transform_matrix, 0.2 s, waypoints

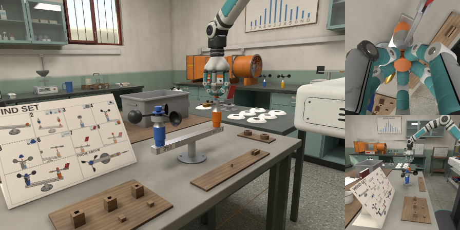R 636 -126 252, 0 0 -100, -90 43 0, 19, tips 0 -18 146, 17 -6 145, 11 13 146, -10 14 146, -16 -5 145. Base. Camera -9 616 380, 77 -60 -22, -62 -79 -3
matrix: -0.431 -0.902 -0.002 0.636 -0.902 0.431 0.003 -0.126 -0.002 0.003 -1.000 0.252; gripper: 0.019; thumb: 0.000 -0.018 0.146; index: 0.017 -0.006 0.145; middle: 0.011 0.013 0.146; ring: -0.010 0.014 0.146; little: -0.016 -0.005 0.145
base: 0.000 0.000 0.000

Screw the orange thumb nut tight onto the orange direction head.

matrix: -0.443 -0.897 -0.002 0.635 -0.897 0.443 0.002 -0.127 -0.001 0.002 -1.000 0.242; gripper: 0.004; thumb: 0.000 -0.004 0.138; index: -0.001 -0.001 0.135; middle: -0.002 -0.002 0.134; ring: 0.003 0.000 0.135; little: -0.001 0.000 0.135
